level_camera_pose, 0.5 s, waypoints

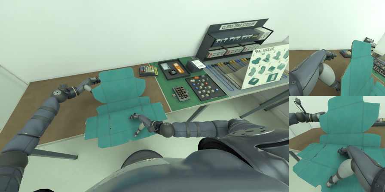R -72 601 203, -74 65 -20, -33 -8 94, 96, tips 15 -12 123, 21 106 124, 5 106 125, -8 109 121, -26 105 101. L -286 484 430, 87 48 12, 2 21 -98, 96, tips 12 10 123, 21 -106 124, 4 -106 125, -13 -107 122, -28 -104 102. Base. Head -15 54. Camera 1426, 0 81 59, 100 0 0
R482650301426565480467492594096t500500500i500500500m500500500r500500500l500500500 L428621357587548512502521402096t500500500i500500500m500500500r500500500l500500500 B500500500 E500500

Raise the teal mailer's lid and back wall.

R482653300427564476467497594096t500501501m499500500r490491503l493497502 L440620334582557499485520403096t508499501
